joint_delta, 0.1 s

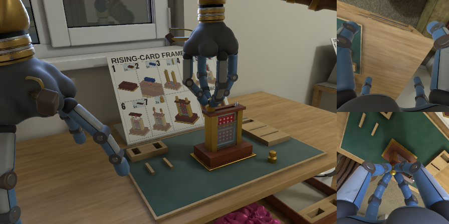R joints 57 38 -83 103 38 -105 141, 616 -237 936, 0 -1 -100, -27 -96 1, 15, tips 0 -17 178, 17 0 179, 0 18 179, -17 0 179. L joints 62 36 -98 111 40 -97 13, 546 143 906, 1 -10 -100, -83 56 -7, 195, tips 0 110 179, 110 0 179, 0 -110 179, -110 0 179. Torso joints 521. Base. Camera 154 155 1127, 81 -47 -35, -52 -85 -5

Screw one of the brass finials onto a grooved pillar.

R509537462501539531345502t500498500i502500500m500501500r500500500 L499500501500500500500500 B500500500
